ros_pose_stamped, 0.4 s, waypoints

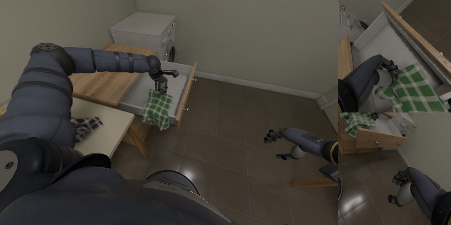R 362 -307 884, 1 0 -100, 86 51 0, 40, tips 14 19 124, 21 74 125, 4 75 125, -12 75 122, -28 77 109. L 565 212 810, -27 0 -96, -96 1 27, 0, tips 17 -47 122, 26 -60 126, 4 -60 126, -13 -53 122, -28 -55 110. Base. Head 18 55. Camera 114 22 1302, 55 18 -82, 31 -95 0
right_pose: {position: {x: 0.3619, y: -0.3074, z: 0.8843}, orientation: {x: 0.495, y: 0.869, z: 0.000, w: 0.003}}
right_gripper: {position: 0.0403}
right_thumb: {thumb_x: 0.0145, thumb_y: 0.0191, thumb_z: 0.1241}
right_index: {index_x: 0.0211, index_y: 0.0741, index_z: 0.1253}
right_middle: {middle_x: 0.0039, middle_y: 0.0746, middle_z: 0.1251}
right_ring: {ring_x: -0.0125, ring_y: 0.0746, ring_z: 0.1217}
right_little: {little_x: -0.0277, little_y: 0.0769, little_z: 0.1094}
left_pose: {position: {x: 0.5654, y: 0.2120, z: 0.8097}, orientation: {x: 0.699, y: -0.703, z: -0.094, w: 0.096}}
left_gripper: {position: 0.0000}
left_thumb: {thumb_x: 0.0172, thumb_y: -0.0468, thumb_z: 0.1218}
left_index: {index_x: 0.0256, index_y: -0.0601, index_z: 0.1262}
left_middle: {middle_x: 0.0045, middle_y: -0.0603, middle_z: 0.1259}
left_ring: {ring_x: -0.0129, ring_y: -0.0533, ring_z: 0.1217}
left_little: {little_x: -0.0277, little_y: -0.0549, little_z: 0.1095}
base: {forward: 0.0000, left: 0.0000, turn_left: 0.000}
head: {pan: 0.314, tilt: 0.960}

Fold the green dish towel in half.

right_pose: {position: {x: 0.3648, y: -0.3074, z: 0.8829}, orientation: {x: 0.495, y: 0.869, z: -0.001, w: 0.001}}
right_gripper: {position: 0.0402}
right_thumb: {thumb_x: 0.0146, thumb_y: 0.0189, thumb_z: 0.1242}
right_index: {index_x: 0.0211, index_y: 0.0737, index_z: 0.1252}
right_middle: {middle_x: 0.0040, middle_y: 0.0746, middle_z: 0.1251}
right_ring: {ring_x: -0.0124, ring_y: 0.0741, ring_z: 0.1217}
right_little: {little_x: -0.0277, little_y: 0.0766, little_z: 0.1094}
left_pose: {position: {x: 0.5682, y: 0.2120, z: 0.8076}, orientation: {x: 0.698, y: -0.703, z: -0.096, w: 0.098}}
left_thumb: {thumb_x: 0.0201, thumb_y: -0.0761, thumb_z: 0.1036}
left_index: {index_x: 0.0194, index_y: -0.0364, index_z: 0.1153}
left_middle: {middle_x: 0.0046, middle_y: -0.0479, middle_z: 0.1198}
left_ring: {ring_x: -0.0127, ring_y: -0.0533, ring_z: 0.1211}
left_little: {little_x: -0.0276, little_y: -0.0549, little_z: 0.1096}
base: {forward: 0.0763, left: -0.0001, turn_left: -0.002}
head: {pan: 0.313, tilt: 0.960}
